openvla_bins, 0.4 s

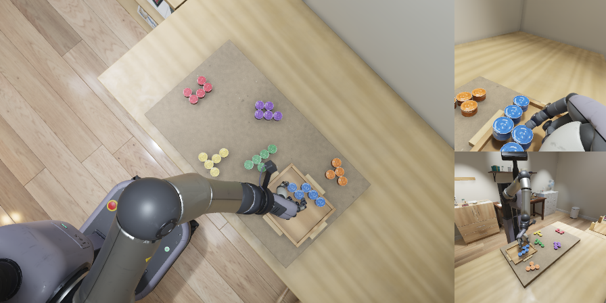R 172 106 922, 42 -31 85, 70 71 -9, 30, tips 12 9 105, 13 66 106, 5 37 53, -9 36 46. Base. Camera 998, 1 -13 -99

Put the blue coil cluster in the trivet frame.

128 129 131 128 130 130 47 128 128 128 128 128 128 128 128 128 128 128 128 128 128 128
